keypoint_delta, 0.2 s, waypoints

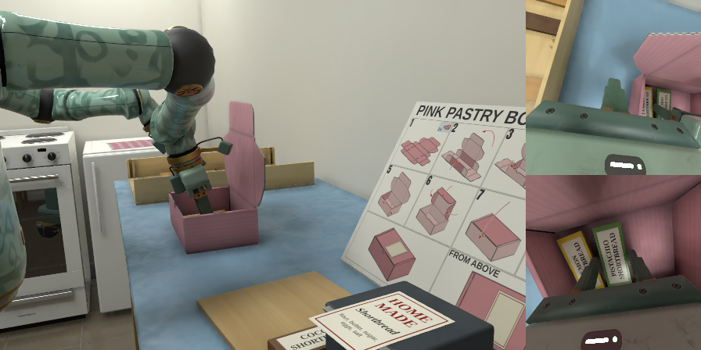R -125 287 973, 27 96 10, 30 2 -95, 52. L -160 196 1143, 63 75 20, 30 0 -95, 0. Base. Camera 317, -1 20 98, 100 4 0

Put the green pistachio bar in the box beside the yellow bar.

R501480502499503490498500499 L501501502502500496499501505 B500500500
